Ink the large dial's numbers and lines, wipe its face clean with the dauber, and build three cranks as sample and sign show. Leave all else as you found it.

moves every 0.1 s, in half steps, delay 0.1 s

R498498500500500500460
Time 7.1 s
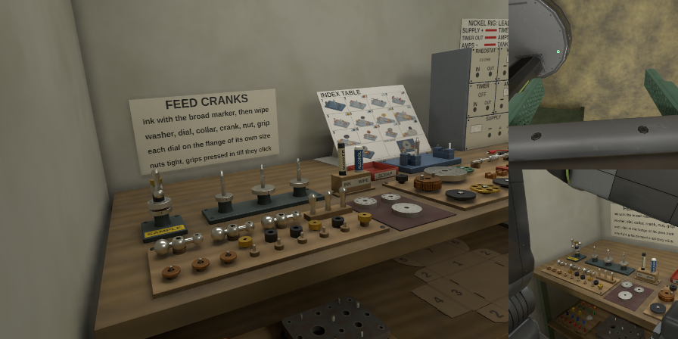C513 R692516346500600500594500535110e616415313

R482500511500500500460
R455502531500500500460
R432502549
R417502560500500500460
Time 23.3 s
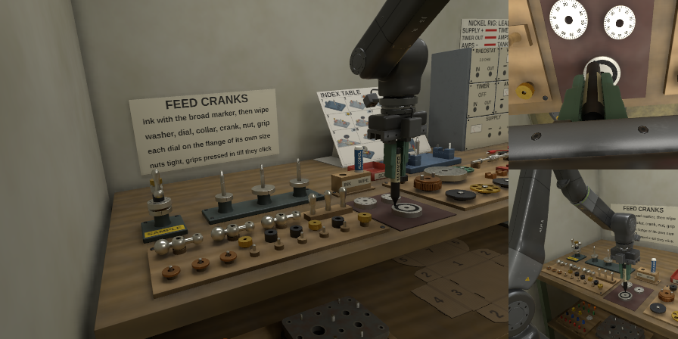C513 R568546411499600504593499537017e575423343

R502504465
R510504468
R517504470
R524504477
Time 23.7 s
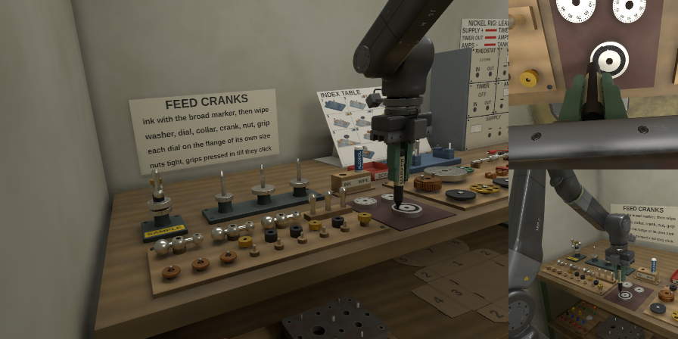C513 R567546405499600504593500537017e575421339

R530504484
R531504492
R531504501
R530504509
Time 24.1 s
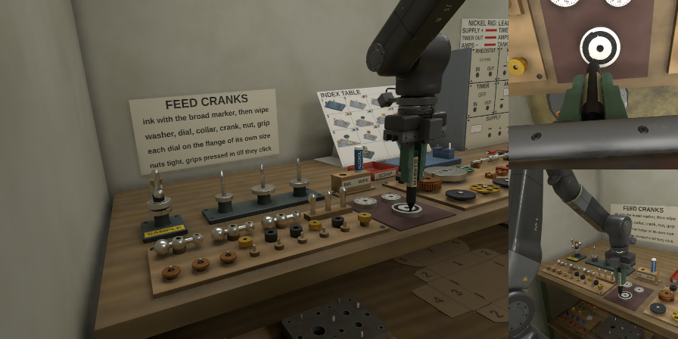C513 R573546403498600504593501537017e578420337

R525504516
R520504523
R513504528
R503504530
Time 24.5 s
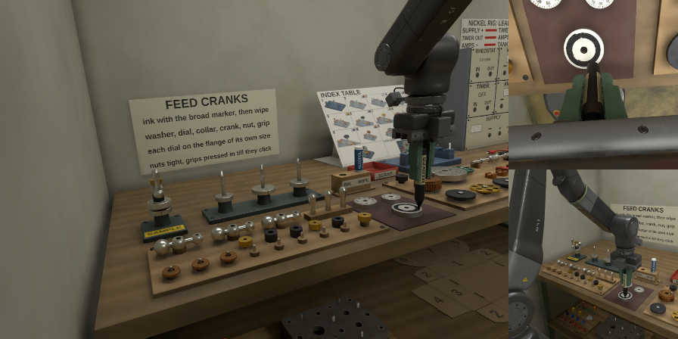C513 R578546406498600503593501537017e580421340

R495504529
R489504526
R480504522
R474504515
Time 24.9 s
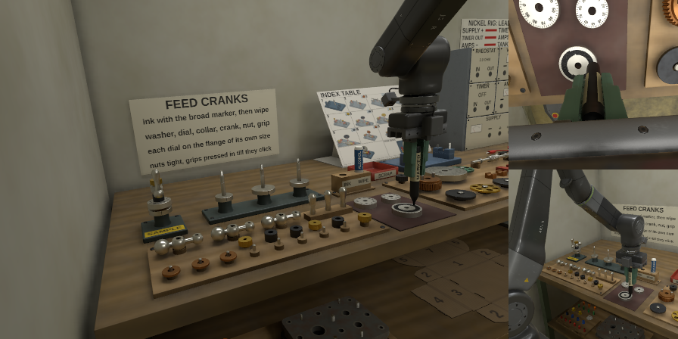C513 R577546412499600503593500537017e579423344

R471504509
R470504501
R468504494
R471504485
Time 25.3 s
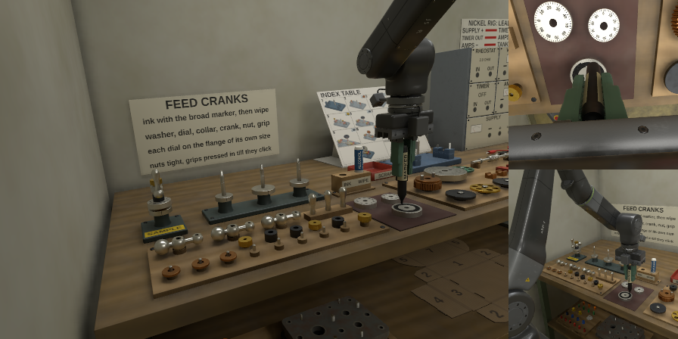C513 R572546414499600503593499537017e576424345

R476504480
R485504482
hold
hold
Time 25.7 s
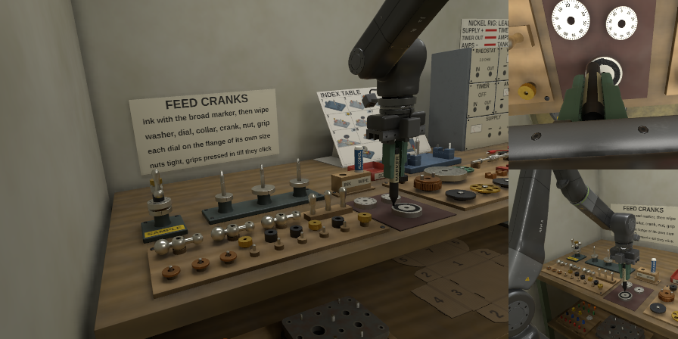C513 R567546412499600504593499537017e574423343

hold
R497502484
R495502470
R498502466
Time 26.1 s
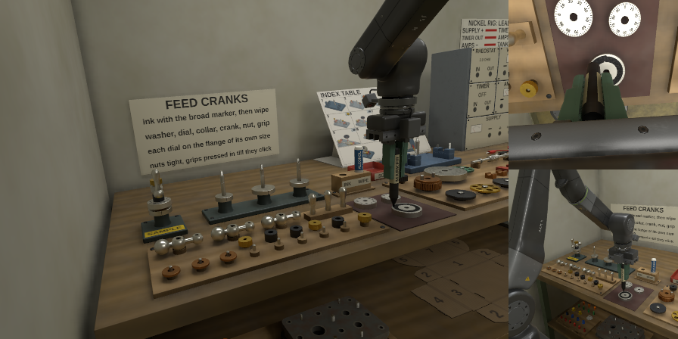C513 R566546410499600504593500537017e574423342

R508502466
R517502469
R524502473
R529502482
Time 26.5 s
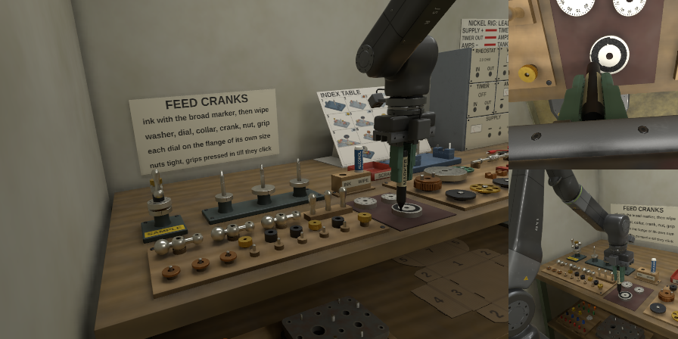C513 R568546404498600504593500537017e576421338

R533502490
R532502498
R532502506
R527502515
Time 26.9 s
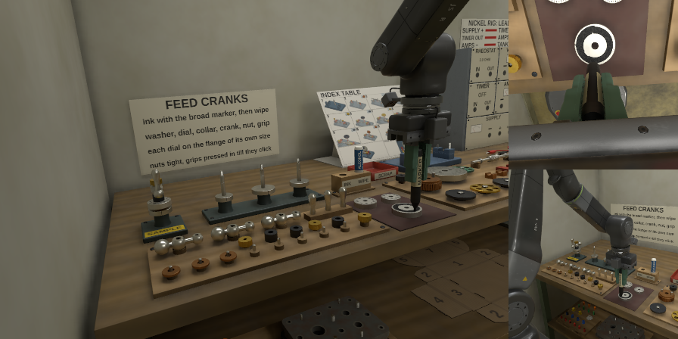C513 R575546403498600503593500537017e578420337

R524502522
R515502528
R508502531
R497502531
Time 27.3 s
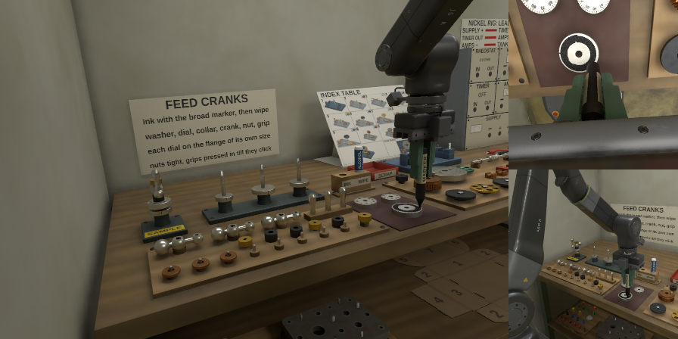C513 R579546408498600503593500537017e580421340

R489502528
R482502526
R475502519
R470502512
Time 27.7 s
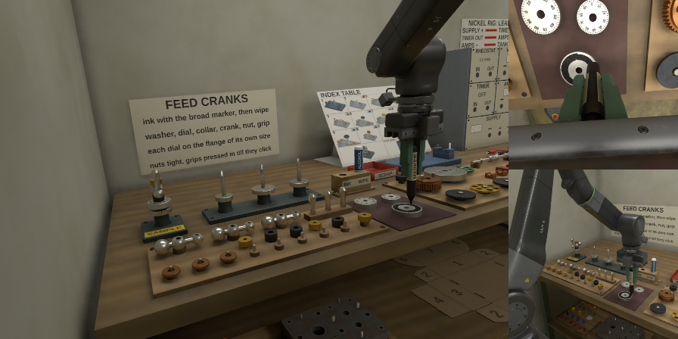C513 R576546414499600503593500537017e578423344

R468502504
R468502494
R469502485
R474502478
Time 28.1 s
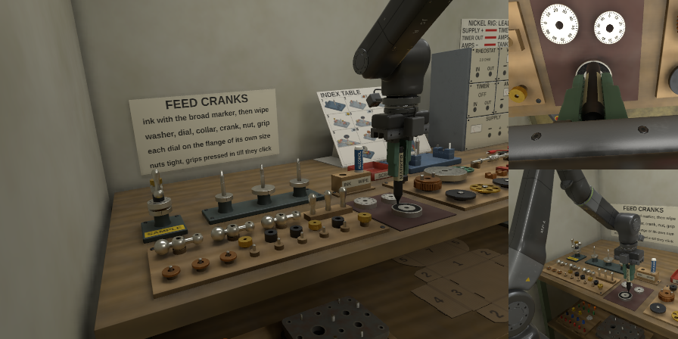C513 R570546414499600503593499537017e576424345

R479502473
R486502468
R494502465
R505502462
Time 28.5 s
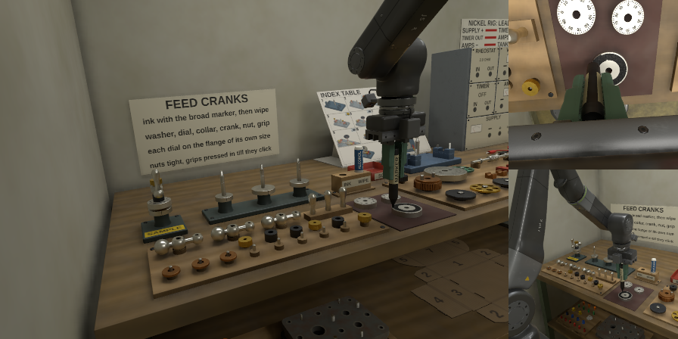C513 R566546409499600504593500537017e574422341

R516502465
R523502471
R529502479
R532502486
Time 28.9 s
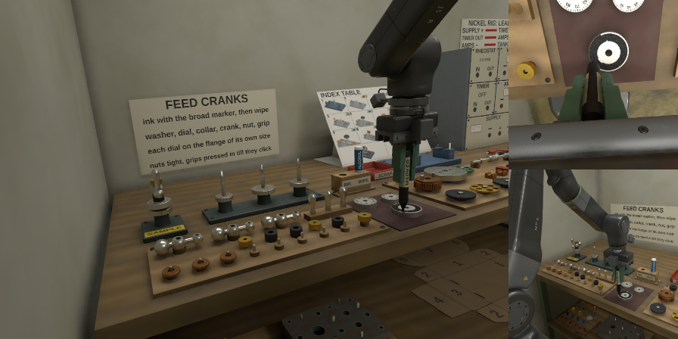C513 R569546403498600504593500537017e576420337

R533502494
R535502504
R533502514
R526502522
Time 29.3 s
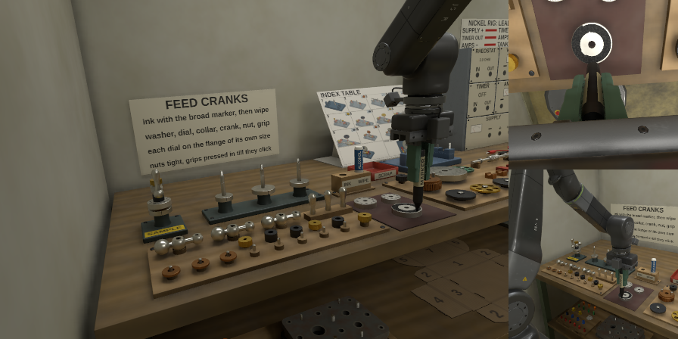C513 R576546403498600503593501537017e579420337

R519502527
R510502531
R500502533
R492502532
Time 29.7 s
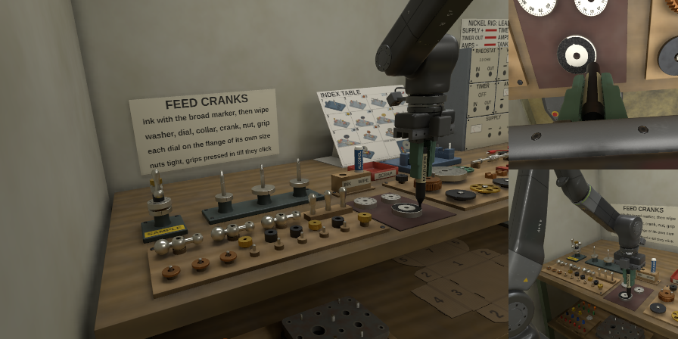C513 R579546409499600503593500537017e580421341

R485502529
R476502523
R470502516
R467502506
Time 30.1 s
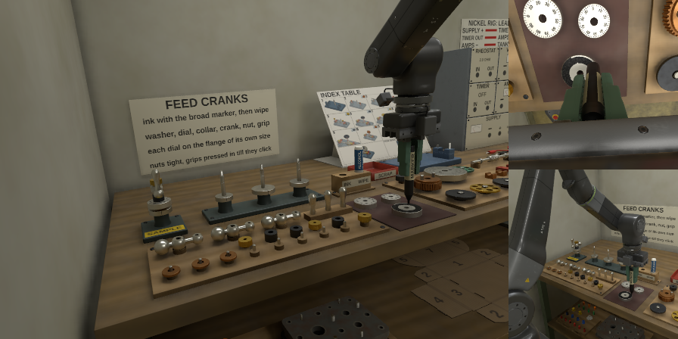C513 R575546415499600503593500537017e578424345

R465502498
R467502488
R472502479
R477502472
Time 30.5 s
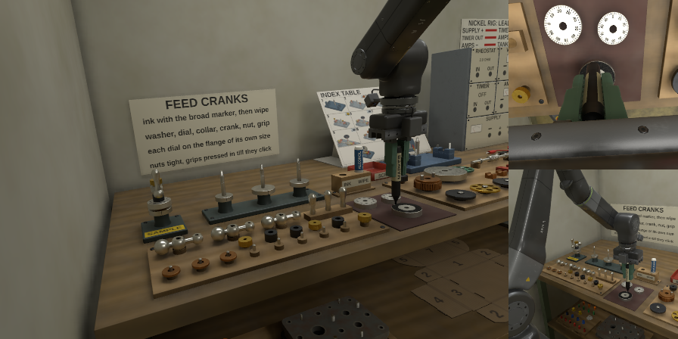C513 R569546414499600504593499537017e575424345

R484502470
R492502479
R496502491
hold
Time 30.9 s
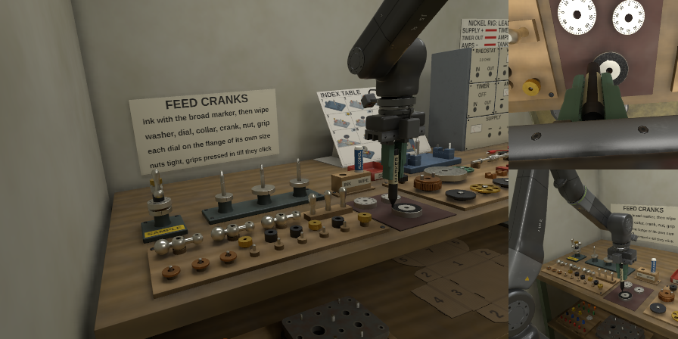C513 R566546410499600504593500537017e574423342

hold
R499494496
R498486500
R492470526
R483460552
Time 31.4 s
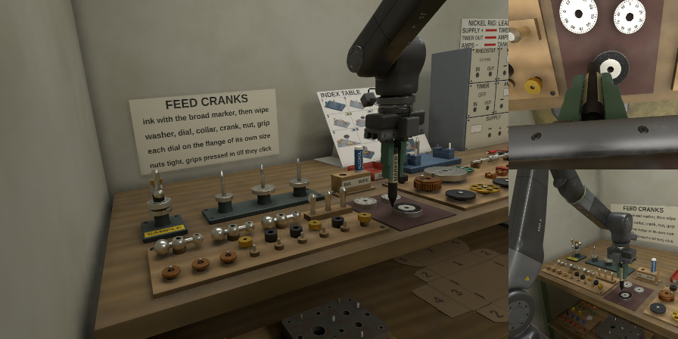C513 R565544410499600503593500537017e574422341

R475464574
R471470587
R468474591
R468474591
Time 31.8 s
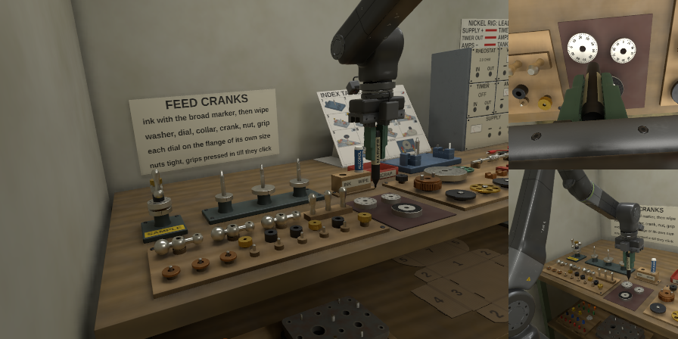C513 R560537425499600503593500537017e572426347

R469474589
R471476587
R474480572
R481484554
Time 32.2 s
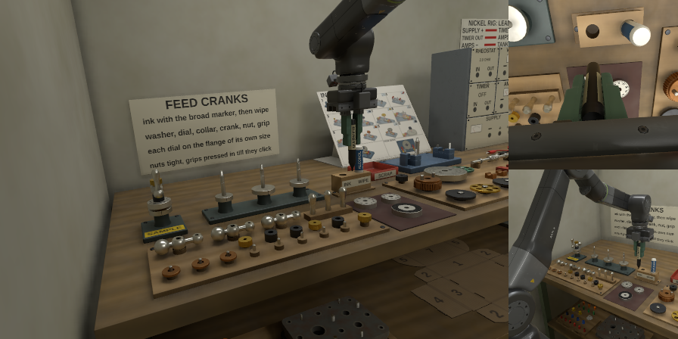C513 R554532445499600503593500537017e568435360

R491490528
hold
hold
hold
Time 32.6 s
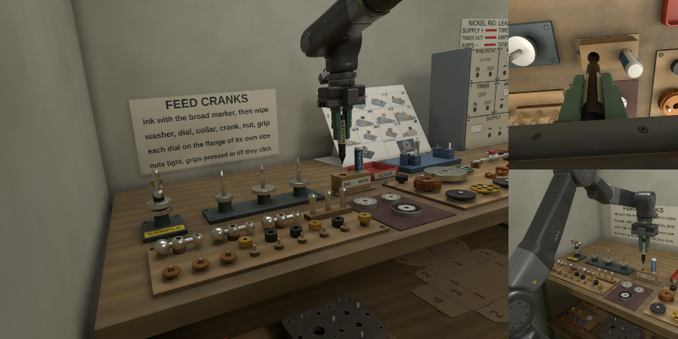C513 R551530452499600503593500537017e566439364

R500524498
R500548498
R500550498
R502538498
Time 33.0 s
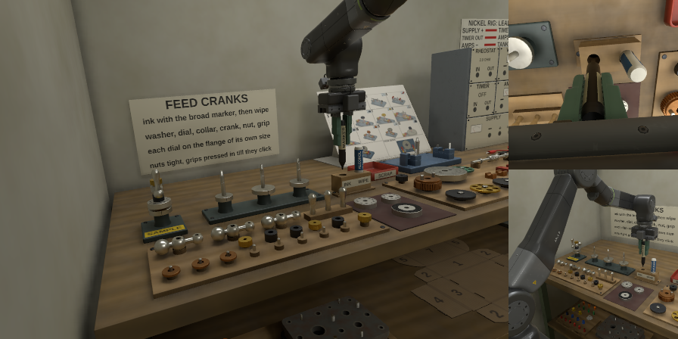C513 R551535452499600503593500537017e566441366

R502532498
R502534498
R500534498
R500530498
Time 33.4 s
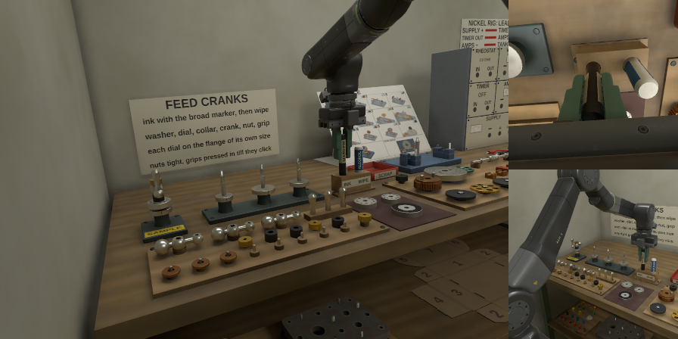C513 R551543452499600503593500537017e565443368

R502516498
R502504498
hold
hold
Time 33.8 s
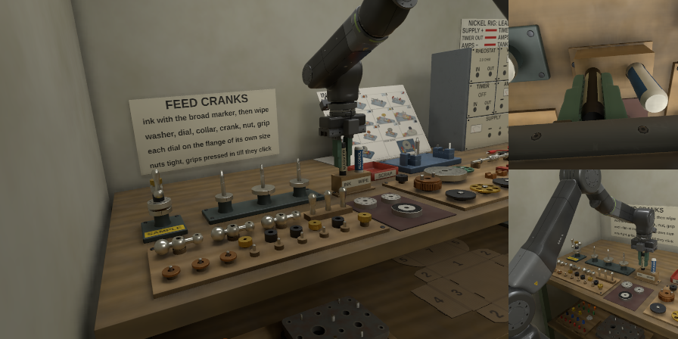C513 R551548452499600503593500537017e564445370

R500498498500500500515
hold
hold
hold
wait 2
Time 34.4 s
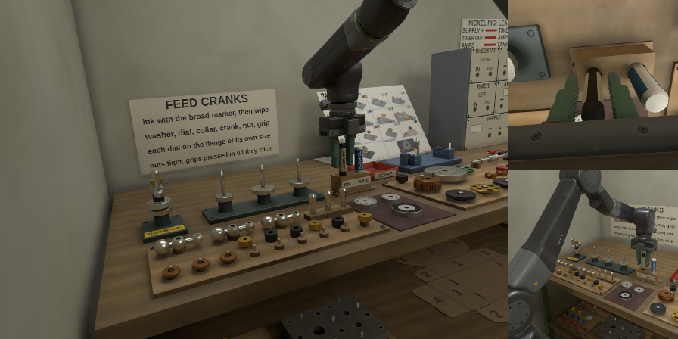C513 R551547452499600503593500537032e564445370

R502486498
R502462498
R500436498
R500418498
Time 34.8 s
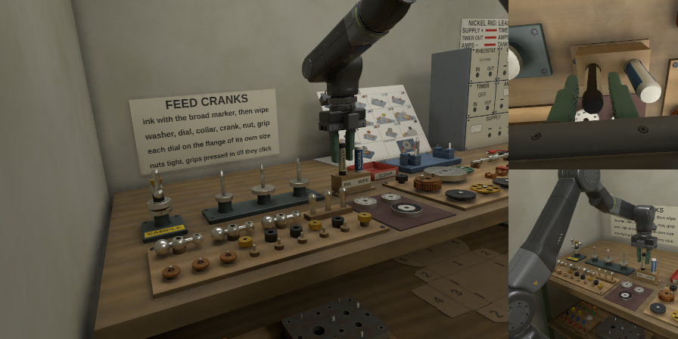C513 R551542452499600503593500537032e565443368

R515426505498500500504
R546454516496500499500
R561484521
R555502521496500499500
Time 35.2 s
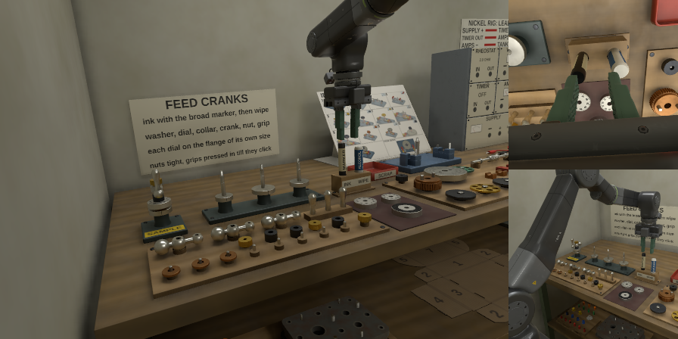C513 R557530455499600501593500537032e568440366

R535506512
hold
hold
hold
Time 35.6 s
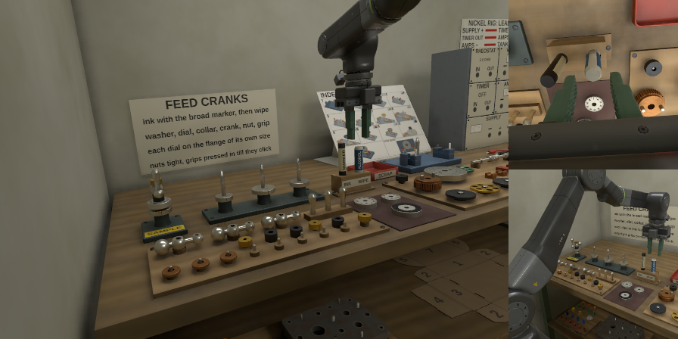C513 R563531457499600500593501537036e571442369

hold
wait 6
R499516496
R499536496
R499552496
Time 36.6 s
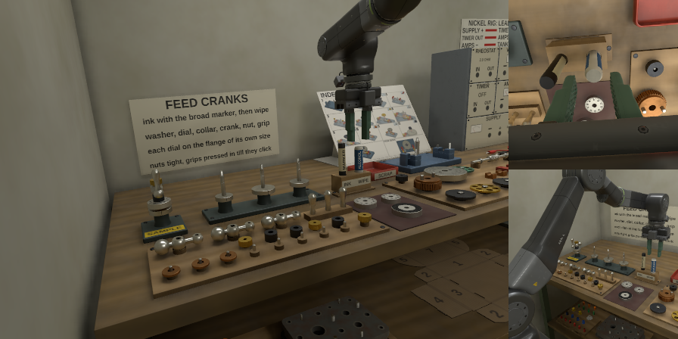C513 R563533457500600500593500537036e571442370

R502560498
R502560498
R502554498
R500532498
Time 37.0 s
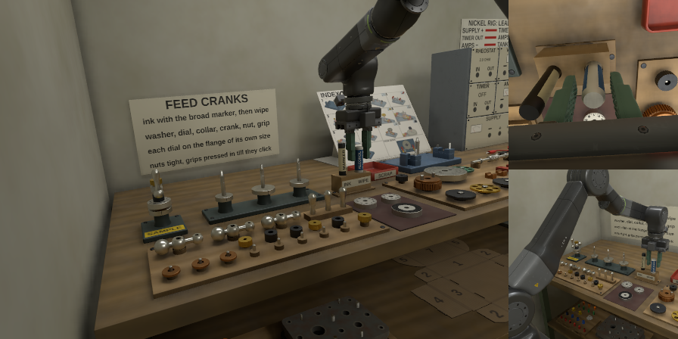C513 R563546457500600500593501537036e570446373

R500512498
hold
R500498498500500500476
hold
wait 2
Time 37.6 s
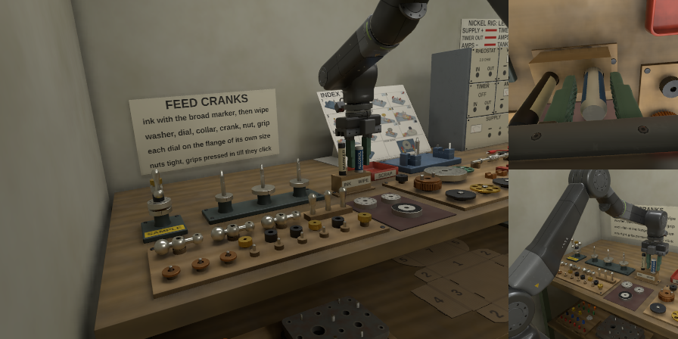C513 R563549457500600500593501537036e569448375

hold
hold
hold
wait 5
R502452498
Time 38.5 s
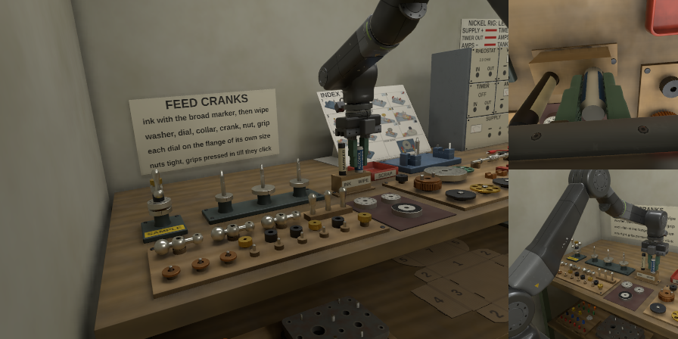C513 R563549457500600500593501537021e569448375

R503412491
R505422462
R510462433
R515488414500500498500
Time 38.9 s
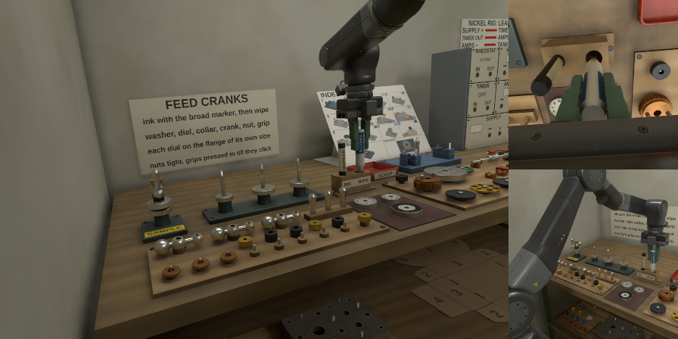C513 R564537454499600500593501537021e571441369

R518500407
R517506403
R515506404
R515506404
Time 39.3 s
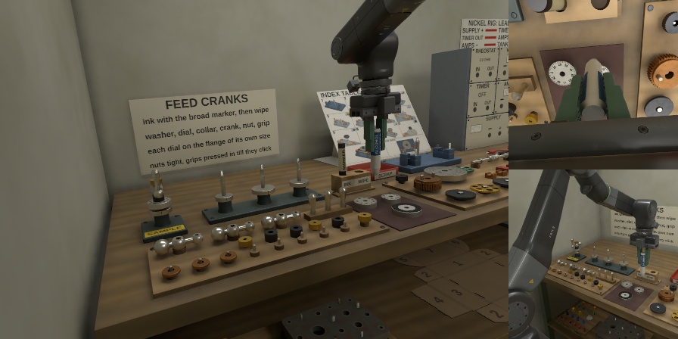C513 R567536434500600500593500537021e574430355

R516506408
R514504422
R510502443
R506502468
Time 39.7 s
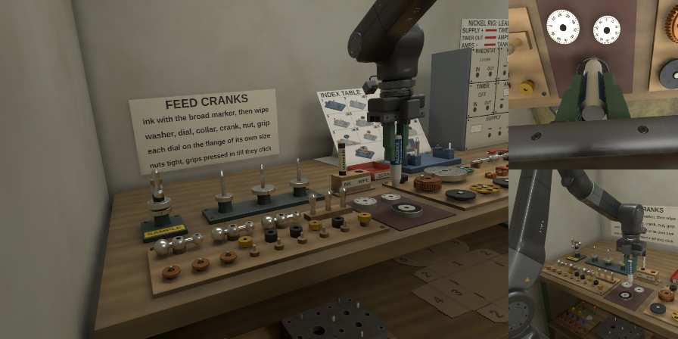C513 R570538415500600500593500537021e577422342

hold
hold
hold
R498518502
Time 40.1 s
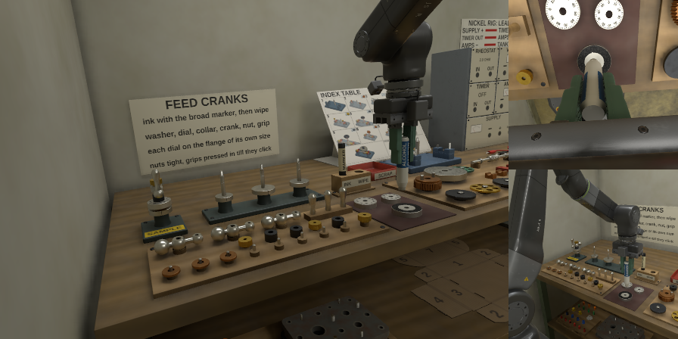C513 R571538411500600500593500537021e577421340

R497538507
R497542507
R498532502500500502500
R500518498
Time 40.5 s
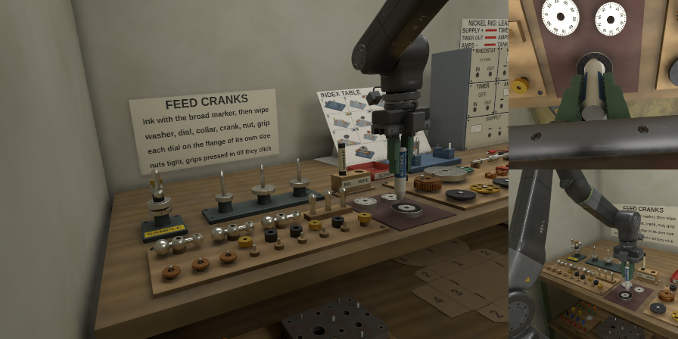C513 R571545413500600499593500537021e576424345

R500510498
R500504500
hold
hold
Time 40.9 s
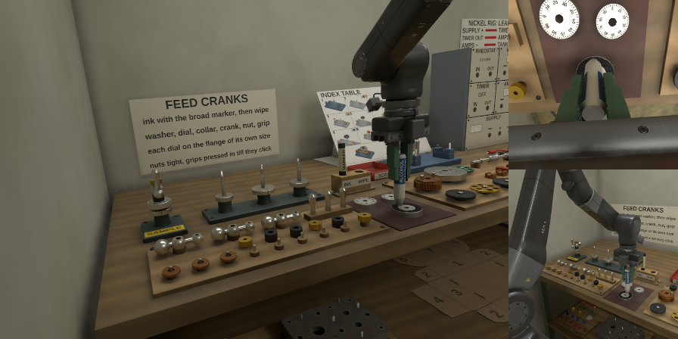C513 R571547413500600500593500537021e575425346

R490504488
R482504477
R484504466
R496504464
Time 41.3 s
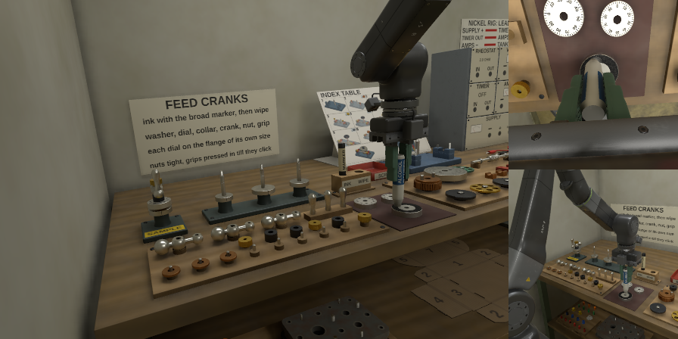C513 R569547411500600500593500537021e574424345

R510504466
R523504469
R531504482
R535504494
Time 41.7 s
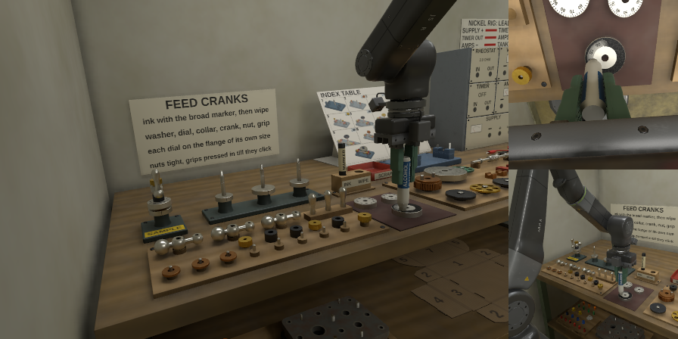C513 R570547405499600500593501537021e576422341

R534504508
R526504520
R514504530
R502504534
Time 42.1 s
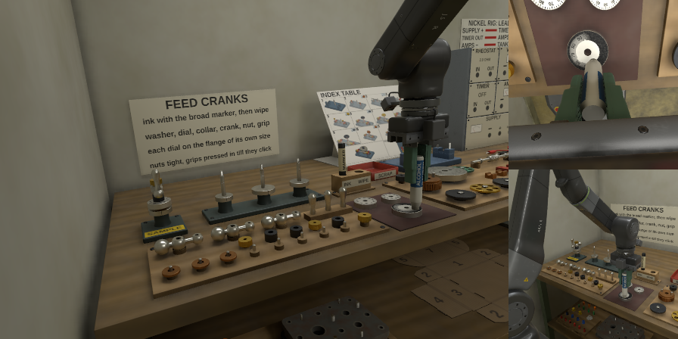C513 R576547406499600499593501537021e578422342

R489504530
R478504522
R469504510
R465504498
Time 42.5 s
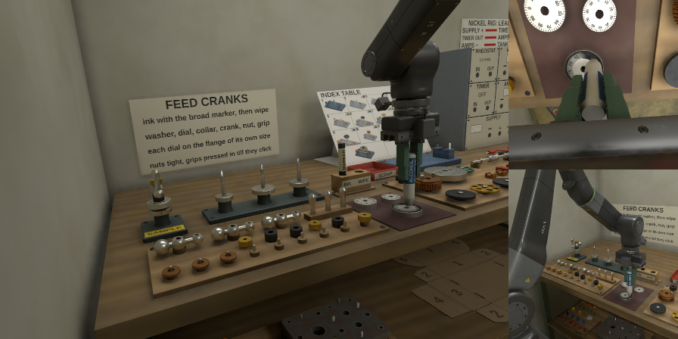C513 R574547412500600499593500537021e577424346

R467504486
R475504474
R487504464
R503504461
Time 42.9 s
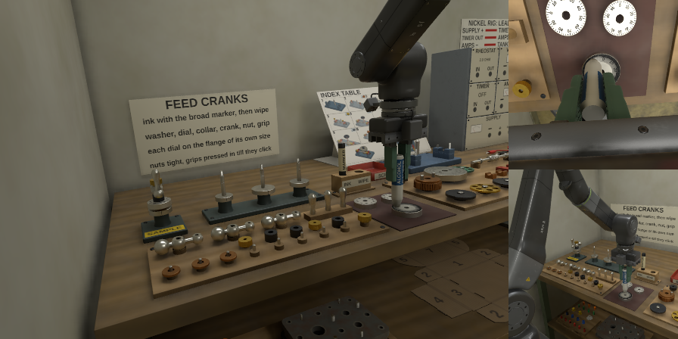C513 R568547410500600500593500537021e574424344

R516504465
R528504475
R534504488
R537504501
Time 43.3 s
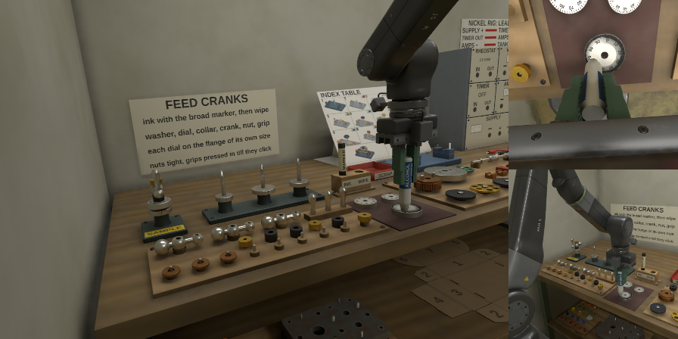C513 R571547404499600500593501537021e576422340

R533504514
R525504526
R508504533
R494504536
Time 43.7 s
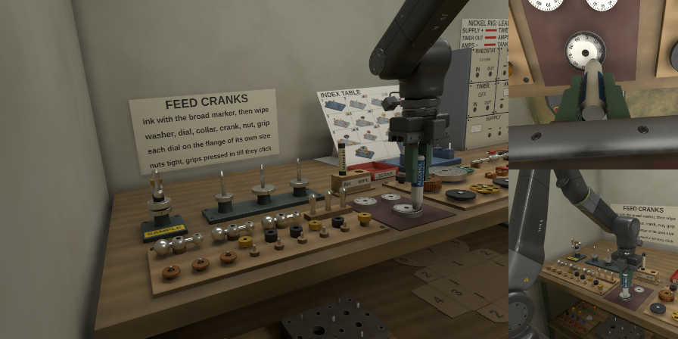C513 R577547407499600499593501537021e578422343

R481504530
R471504519
R466504504
R464504492
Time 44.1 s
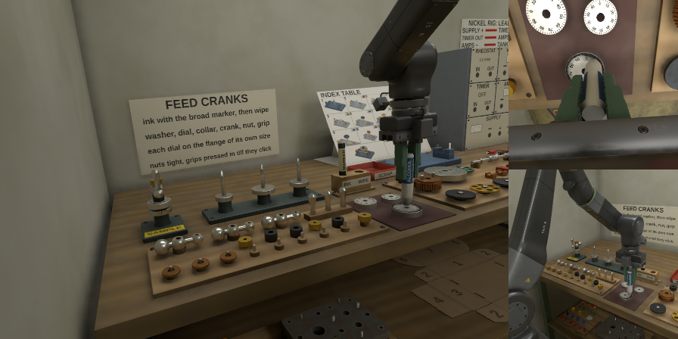C513 R574547413500600499593500537021e576425346

R467504477
R477504465
R493504461
R509504460
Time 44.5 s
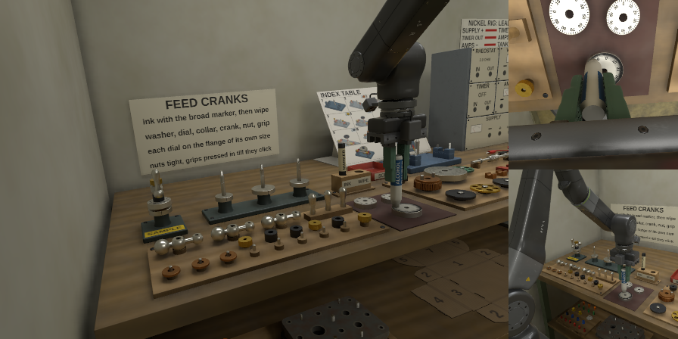C513 R567547410500600500593500537021e574424344

R524504465
R535504477
R539504493
R540504509
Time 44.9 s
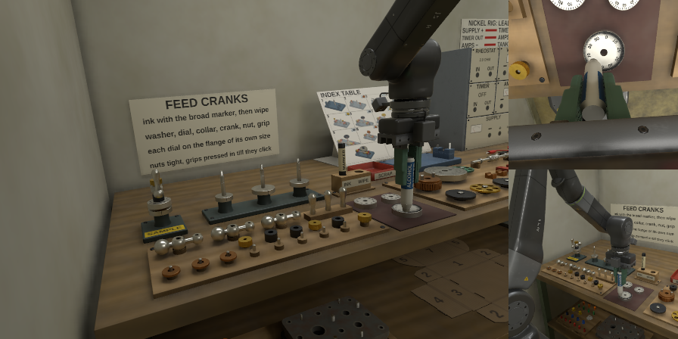C513 R571547403499600500593501537021e576421340

R531504523
R520504533
R503504538
R488504537
